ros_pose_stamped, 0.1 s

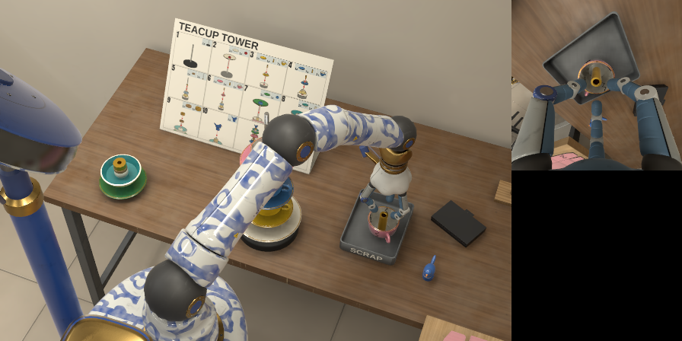R 559 -288 103, -1 0 -100, 45 -89 0, 37, tips 0 -26 147, 23 13 147, -23 13 147. Camera -632 -431 1686, 59 23 -78, 34 -94 -2
pose: {position: {x: 0.5589, y: -0.2876, z: 0.1027}, orientation: {x: -0.973, y: -0.232, z: 0.003, w: 0.000}}
gripper: {position: 0.0367}
thumb: {thumb_x: 0.0000, thumb_y: -0.0261, thumb_z: 0.1466}
index: {index_x: 0.0229, index_y: 0.0132, index_z: 0.1469}
middle: {middle_x: -0.0229, middle_y: 0.0133, middle_z: 0.1468}

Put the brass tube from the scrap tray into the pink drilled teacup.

pose: {position: {x: 0.5589, y: -0.2862, z: 0.0944}, orientation: {x: -0.973, y: -0.232, z: 0.003, w: 0.000}}
thumb: {thumb_x: 0.0000, thumb_y: -0.0258, thumb_z: 0.1473}
index: {index_x: 0.0231, index_y: 0.0139, index_z: 0.1463}
middle: {middle_x: -0.0230, middle_y: 0.0140, middle_z: 0.1462}
